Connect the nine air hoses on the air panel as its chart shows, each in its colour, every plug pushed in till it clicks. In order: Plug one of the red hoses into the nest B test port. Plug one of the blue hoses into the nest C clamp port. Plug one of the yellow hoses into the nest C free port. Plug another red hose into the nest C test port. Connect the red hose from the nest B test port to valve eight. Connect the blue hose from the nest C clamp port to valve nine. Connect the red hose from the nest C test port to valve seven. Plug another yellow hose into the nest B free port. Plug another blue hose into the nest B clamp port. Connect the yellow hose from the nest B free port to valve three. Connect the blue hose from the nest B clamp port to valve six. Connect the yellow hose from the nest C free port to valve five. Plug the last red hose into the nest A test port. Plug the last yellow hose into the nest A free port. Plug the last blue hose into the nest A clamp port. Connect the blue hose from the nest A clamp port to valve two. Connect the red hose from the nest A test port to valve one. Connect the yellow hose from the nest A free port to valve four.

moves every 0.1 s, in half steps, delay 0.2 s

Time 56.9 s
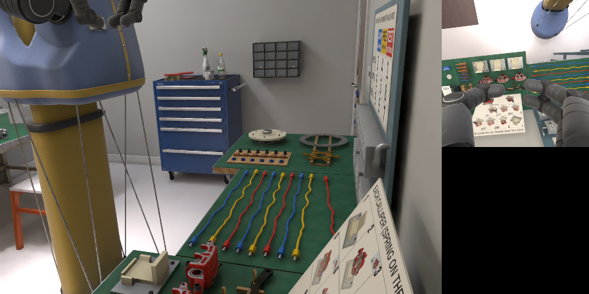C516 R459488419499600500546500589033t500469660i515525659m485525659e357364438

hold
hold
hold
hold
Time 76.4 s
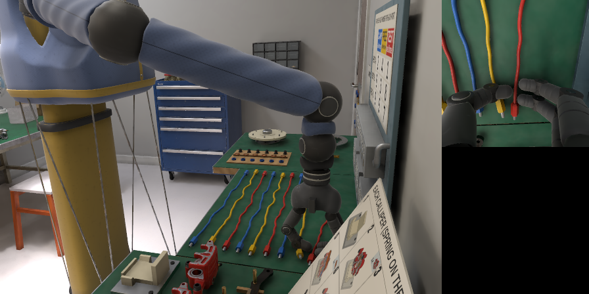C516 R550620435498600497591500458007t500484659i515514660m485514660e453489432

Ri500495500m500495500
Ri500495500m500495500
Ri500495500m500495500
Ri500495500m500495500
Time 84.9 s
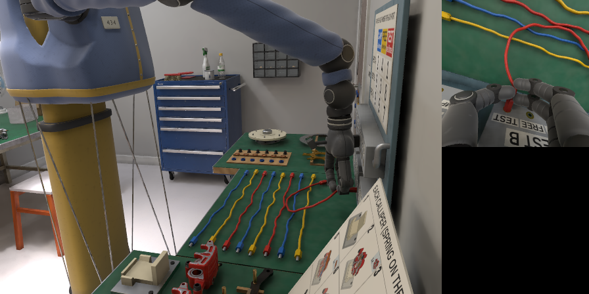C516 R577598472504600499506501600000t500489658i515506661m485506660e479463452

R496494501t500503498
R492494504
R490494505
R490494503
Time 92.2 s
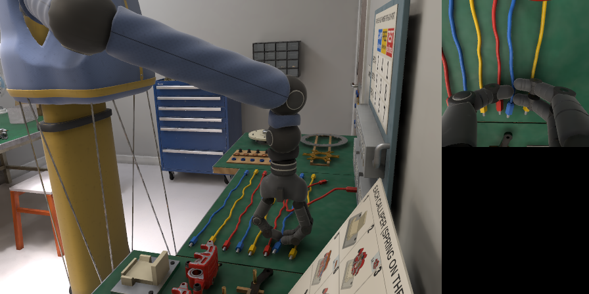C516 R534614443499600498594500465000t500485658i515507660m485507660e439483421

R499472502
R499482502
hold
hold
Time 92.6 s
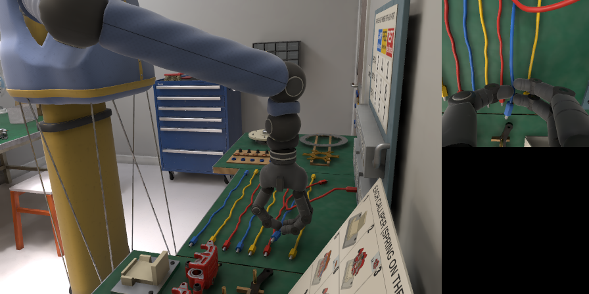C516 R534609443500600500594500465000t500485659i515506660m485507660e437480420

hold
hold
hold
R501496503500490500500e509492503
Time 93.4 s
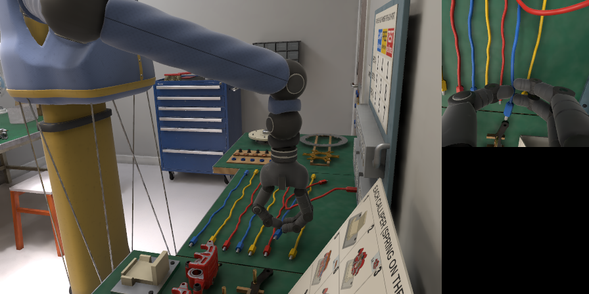C516 R534608443500600500598500481000t500485659i515506661m485506660e438478420

R513484511500436500500e520478509
R519484513498434499500e531474514
R524482517498434499500
R527482518500436500500
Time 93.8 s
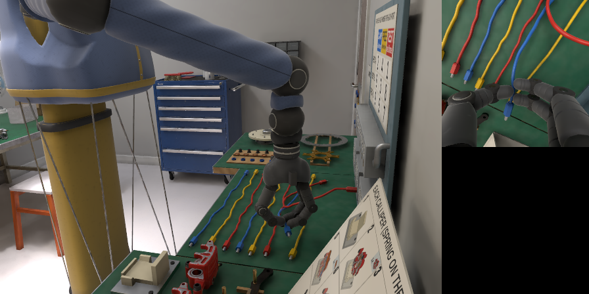C516 R537606445500600500596500528000t500485659i515506661m485506660e442473422

R531480520500436500500
R535480521500434500500e540474525
R536478524498434499500
R542476526498434499500
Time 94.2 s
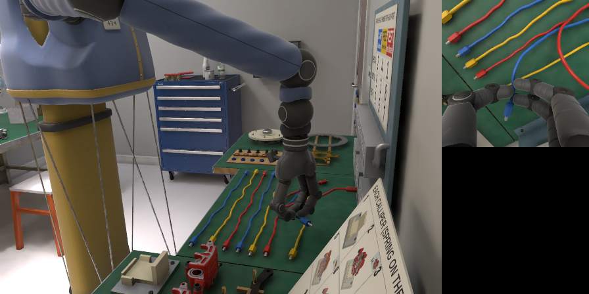C516 R543603449500600500572500569000t500485659i515506661m485506660e449467426

R542478526498436499500
R542478524500438500500
R540482523500442500500e543478533
R531490515499458497500e533486525
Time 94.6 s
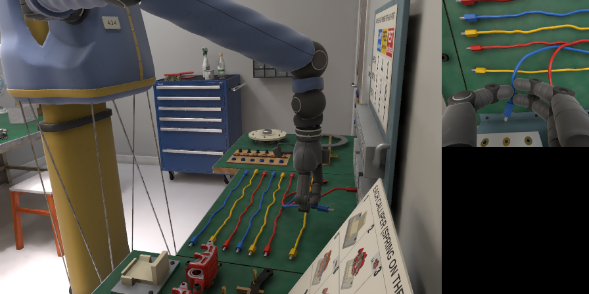C516 R553598454500600500532500595000t500485659i515506661m485506660e458462432

R520494509499474497500
R517496500500488500500
R515506499500496500500
R513500498
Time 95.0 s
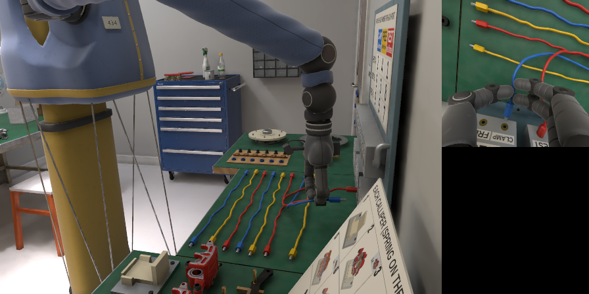C516 R558598455501600500510500600000t500485659i515506661m485506660e463459436

hold
hold
hold
R499496502
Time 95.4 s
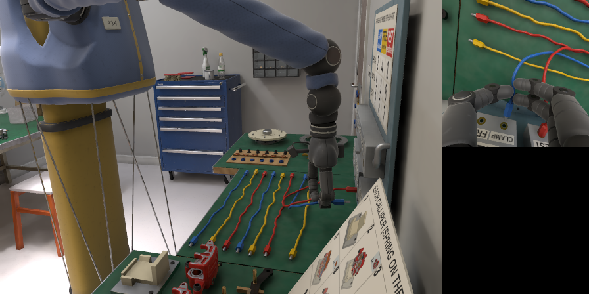C516 R560598455501600500509500600000t500485659i515506661m485506660e464460437

hold
hold
R511498500499498502500
R520500499
R519500501
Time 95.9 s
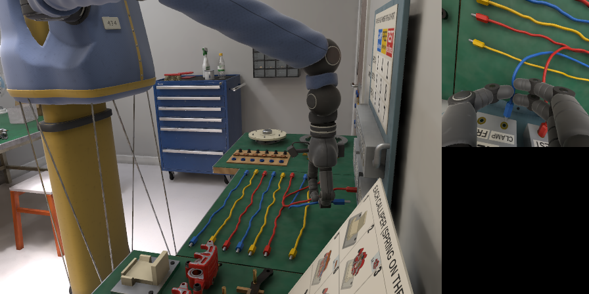C516 R560598455501600500509500600000t500485659i515506661m485506660e465460438

R511498500
R507496498
R507496498
R506496500
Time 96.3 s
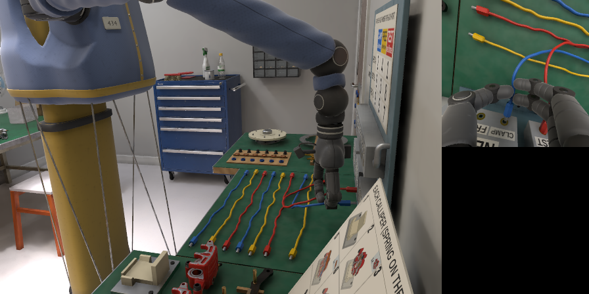C516 R564599454500600500509500600000t500485659i515506661m485506660e468461440

R506496502
hold
hold
hold
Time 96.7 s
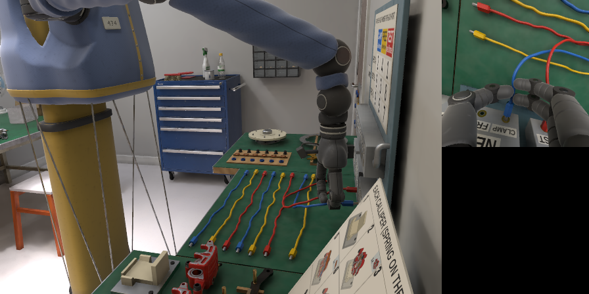C516 R565599453501600500509500600000t500485659i515506661m485506660e469461441

R509494499
R517490495
R523490496
R523494496
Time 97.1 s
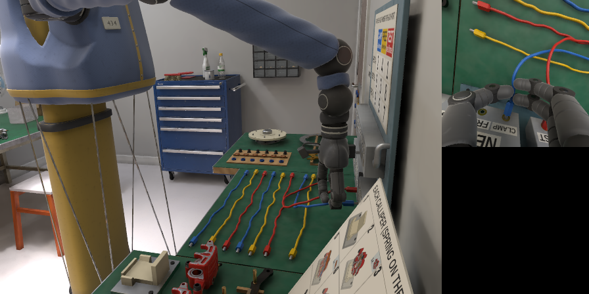C516 R567598453501600500509500600000t500486659i515506661m485506660e470462442

R525496494
R526496493
R524496494t500504498
R516496497
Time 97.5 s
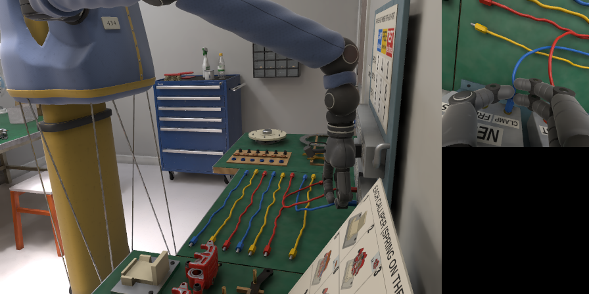C516 R570598452500600500509500600000t500487658i515506661m485507660e472463445

hold
hold
hold
hold
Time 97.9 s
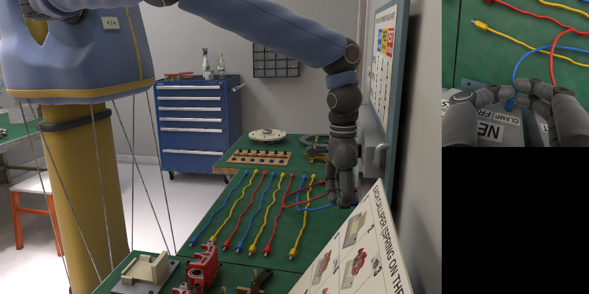C516 R571598452501600500508500600000t500487658i515507661m485508660e473463445

R510496497
R503494499
R497494501
R495496502
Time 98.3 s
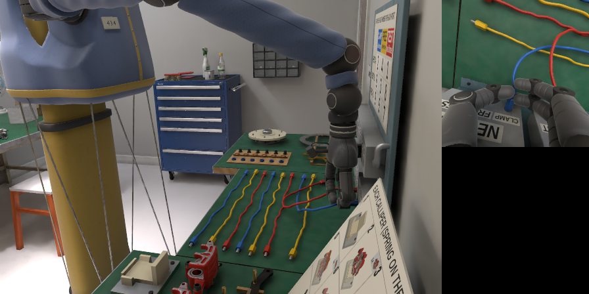C516 R570598452501600499508501600000t500487658i515507661m485508660e472463445

R492496504
R492494505
R492494505
R490496505m500495498
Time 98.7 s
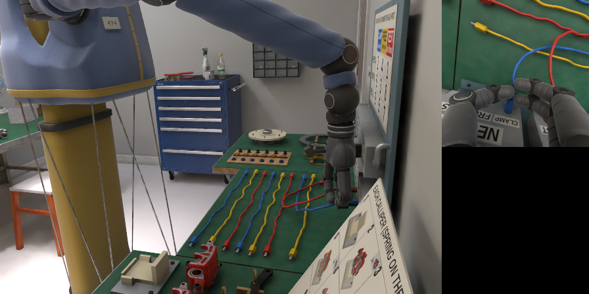C516 R569598452501600499509500600000t500487658i515506661m485507660e471462443

Rt500502499i500496498m500497499
Rt500503499m500496498
R494498504i500495497
Rt500504498m500495498
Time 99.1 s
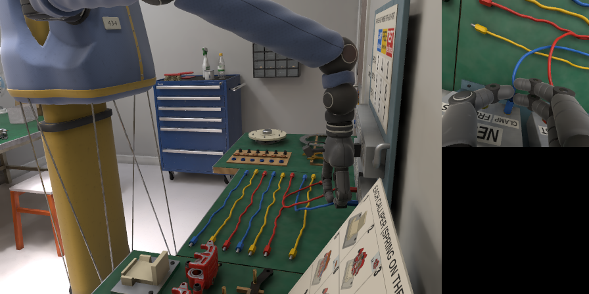C516 R569597452501600500509500600000t500486658i515506661m485507661e470462443

Rt500505497m500495497
hold
R495496502t500501498i500500498m500501498
R497494503t500492500i500512499m500512499
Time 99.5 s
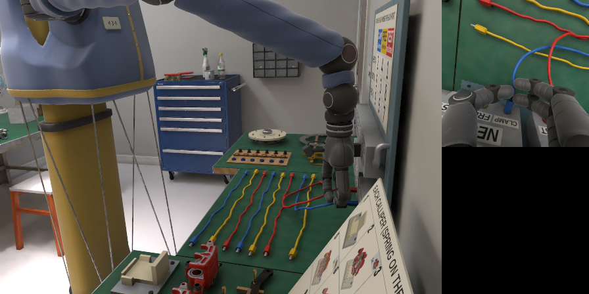C516 R569597453501600500509500600000t500486658i515506661m485506661e470462443

R497488503t500486501i500520500m500520500
R497484503t500486501i500520500m500519501
R495476502i500512500
R490472503500502500500
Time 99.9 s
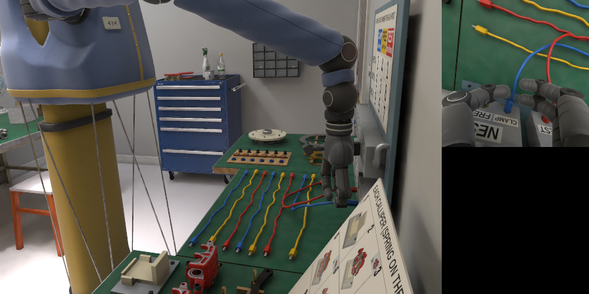C516 R568596453501600500509500600026t500474659i515523661m485523660e470461442

R483462505500508500500
R474456507500516500500
R468466501500536500500
R467486492502556501500e475512476
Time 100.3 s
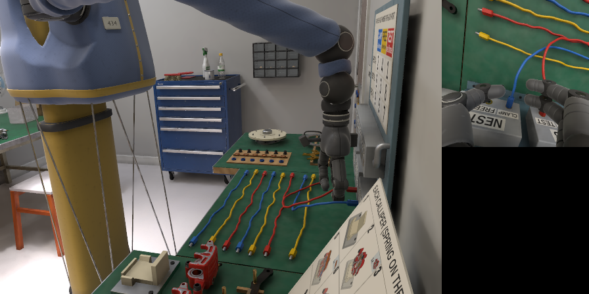C516 R565589453501600499515500599035t500470659i515528660m485528661e466457438

R465504485502566501500e475526476
R464510483502568501500e473530475
R462512482502568501500
R462512482500566500500
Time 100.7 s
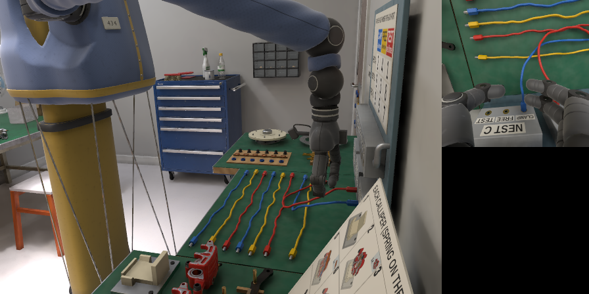C516 R558589450501600500557500582035t500470659i515528660m485528661e458460432

R459514483500566500500
R461516486502568501500
R464522487502568501500e476532485
R467528490500566500500
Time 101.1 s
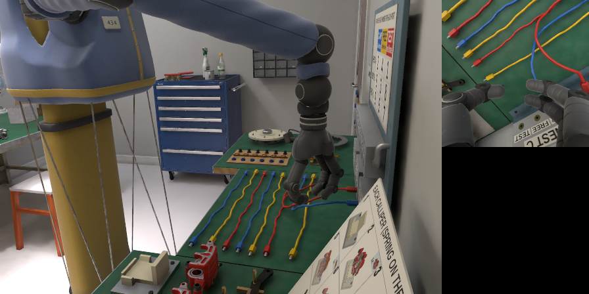C516 R550592446501600500590499544035t500470659i515528660m485528661e450466426

R475532493500566500500
R476538496502568501500
R478540496500566500500
R479536499500560500500e492538499
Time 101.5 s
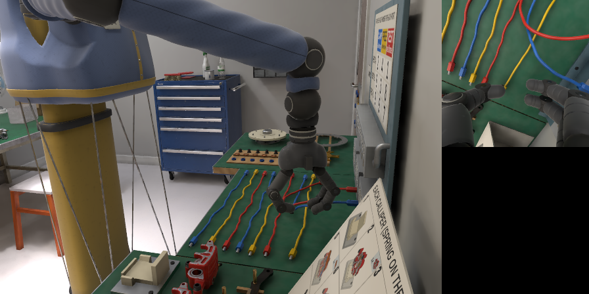C516 R544600443500600500600500496035t500470659i515528660m485528661e445474423

R485526501500544500500
R491514501500528500500
R495506502500514500500
R497500503
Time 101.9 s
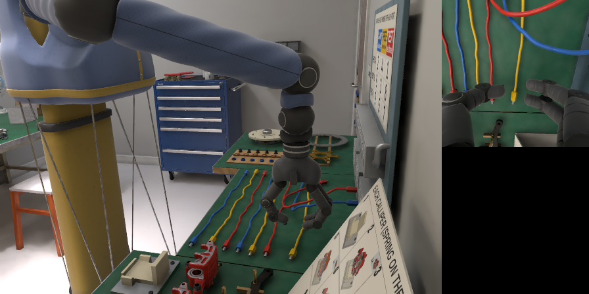C516 R541606443500600500593500462035t500470659i515528660m485528661e442480423

hold
hold
R500506500t500505500i500496500m500496500
R501518498497498501500t500506500i500490500m500494500
R501532496495498502500i500495500
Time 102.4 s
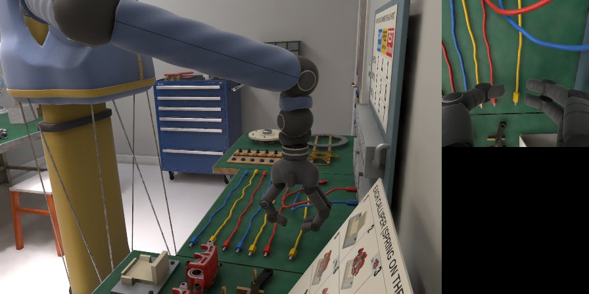C516 R540607443500600500592500460035t500471659i515528660m485528661e442481423

R503540497495496502500t500503500i500495500m500494500
R501540498t500502500i500496500m500495500
R498534499t500502500
R498522499498500499500t500503500
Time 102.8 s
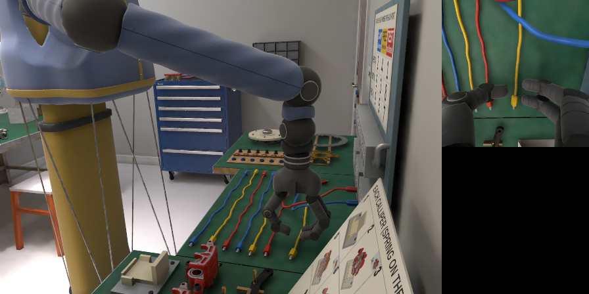C516 R541615441498600498593501462021t500477659i515520660m485521661e445485426

R499512504t500500499i500499499m500498499
Rt500504498i500496498m500495498
Rt500501499i500499499m500499499
Rt500504499i500497499m500497499
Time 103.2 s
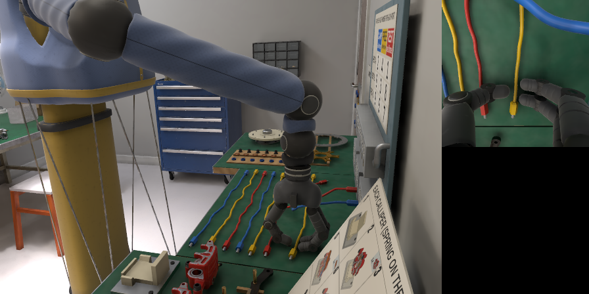C516 R541620441498600497593500462016t500479658i515517660m485517660e446487427

Rt500501501i500502501m500502501
R499498502
hold
R499500502
Re507500505
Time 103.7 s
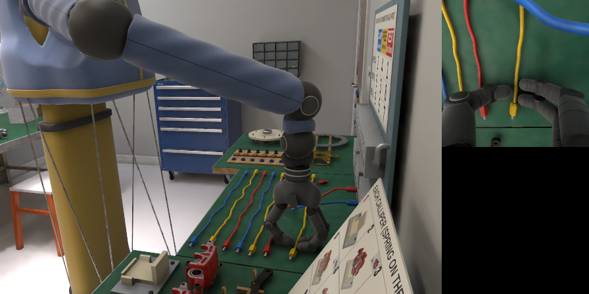C516 R541620441499600497593500462013t500481658i515517660m485517660e446487427

R499500504
R499496504
hold
hold
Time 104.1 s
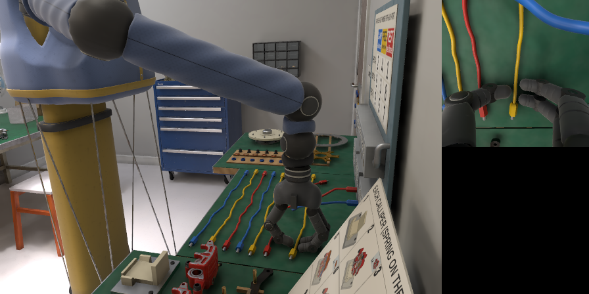C516 R541620441499600497593500462013t500481658i515517660m485517660e446487427

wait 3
R499500502t500505500i500495500m500495500
R501502503
R499502504t500505500m500495500
Rt500503500i500496500m500495500
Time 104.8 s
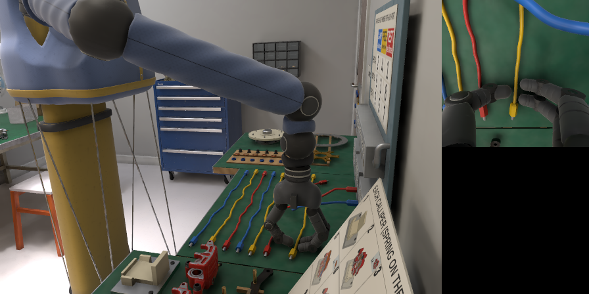C516 R541620441499600497593500462009t500484658i515516660m485515660e446487427

Rt500503500i500496500m500495500
Rt500503500i500496501m500495500
Rt500504500i500495500m500495500
Rt500499500i500495500m500494500
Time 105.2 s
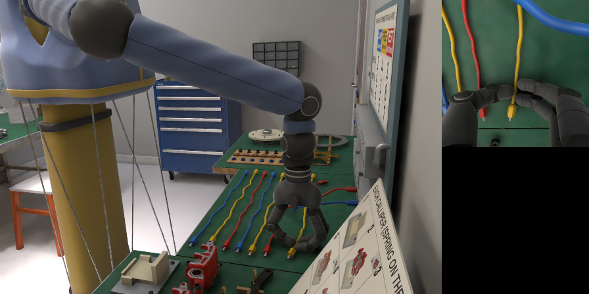C516 R541620441499600497593500462002t500487659i515512660m485510660e446487427

Ri500494499m500494499
Rm500499498
Ri500494499
Rm500500499
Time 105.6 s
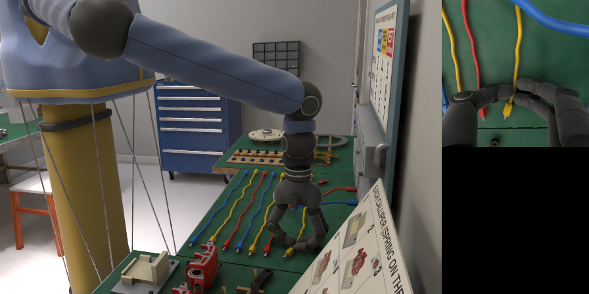C516 R542620441499600497593500462001t500485659i515510661m485507661e446487427

R495498502
R495492502i500494500
R497482503500500500500t500502499i500499499
R499470504503500499500t500504498i500498498m500497498
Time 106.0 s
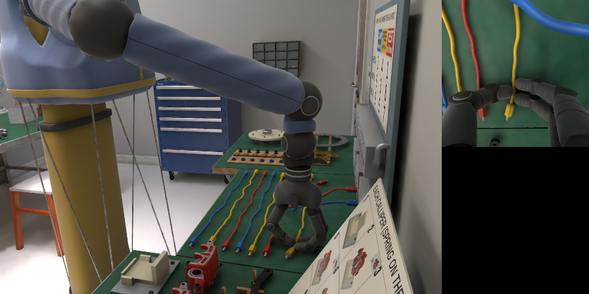C516 R541620441499600497593500462001t500485659i515508661m485509661e446487427

R499460504t500506497i500497497m500495497
R497456501503498499500t500507497i500495497m500494497
R498462499
R497472501503500499500
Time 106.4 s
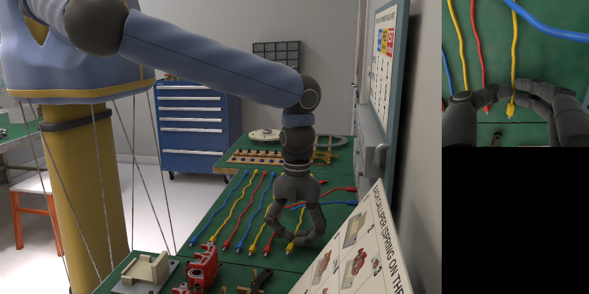C516 R541614441499600498593500463000t500486659i515507661m485508661e443483424

hold
R499494502
hold
hold
